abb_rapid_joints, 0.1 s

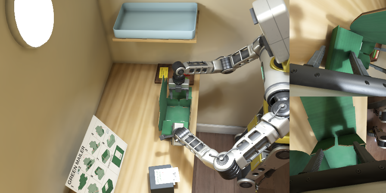R joints 36 15 -27 81 33 -105 117, 489 -160 87, 0 9 -100, -100 1 0, 79. L joints 65 42 -95 89 83 -31 49, 502 90 81, 30 -56 -77, -1 -81 59, 64. Torso joints 457. Base. Camera 374 1007 1421, 18 -65 -74, -98 -15 -11
T_ROB_R: MoveAbsJ [35.5,14.6,-27.2,81.3,33.1,-105.3,116.7], vmax, fine, tool0;
T_ROB_R: g_MoveTo 79.1;
T_ROB_L: MoveAbsJ [65.3,41.8,-94.9,89.4,83.3,-30.5,48.5], vmax, fine, tool0;
T_ROB_L: g_MoveTo 63.7;
Set_torso [456.9];
Set_base [0.0,0.0,0.0];

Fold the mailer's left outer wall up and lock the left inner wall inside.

T_ROB_R: MoveAbsJ [34.3,14.5,-27.8,79.8,32.5,-103.4,116.4], vmax, fine, tool0;
T_ROB_R: g_MoveTo 80.0;
T_ROB_L: MoveAbsJ [68.2,35.6,-98.2,88.8,72.5,-34.4,61.6], vmax, fine, tool0;
T_ROB_L: g_MoveTo 56.7;
Set_torso [455.3];
Set_base [0.2,0.0,0.0];
